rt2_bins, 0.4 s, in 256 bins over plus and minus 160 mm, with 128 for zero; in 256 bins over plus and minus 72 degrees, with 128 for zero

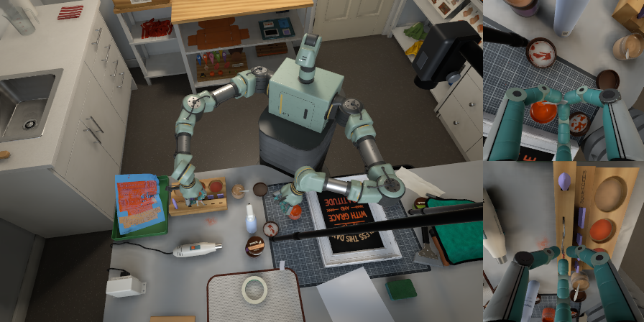R 629 -212 129, 0 0 -100, -99 -12 0, 13, tips 0 -15 147, 12 7 147, -13 7 146. L 459 126 104, 21 -29 -93, 7 -95 31, 7, tips 0 10 131, 11 -5 131, -11 -5 131. Base. Camera 945 308 1280, -43 -33 -84, -52 85 -7

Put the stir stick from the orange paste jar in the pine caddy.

0 94 161 174 146 127 158 221 128 128 128 128 128 128 128 128 129 125 115 153 111 150 175 255 128 128 128 129 128 129 128 129 128 128 128 128
